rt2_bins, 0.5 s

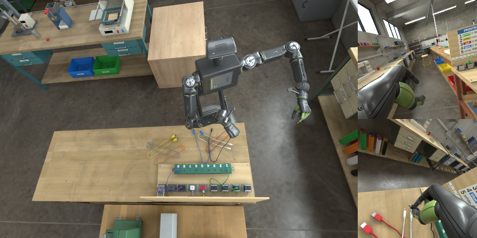R 447 -26 151, 0 -1 -100, 86 52 -1, 0, tips 15 36 124, 16 57 125, 6 45 63, -10 42 56, -22 42 51. L 500 383 228, 42 -45 -79, -88 0 -47, 20, tips 14 -22 125, 15 -72 125, 6 -43 74, -10 -40 66, -22 -39 60. Base. Camera 886 -349 1492, -46 -1 -89, 26 96 -15

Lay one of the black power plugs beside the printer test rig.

0 197 155 97 128 127 57 254 129 128 127 128 128 128 128 128 128 128 128 128 128 128 128 128 128 128 128 128 128 201 128 128 128 128 128 128 128 128 128 128 128 128 128 128 128 128 128 128
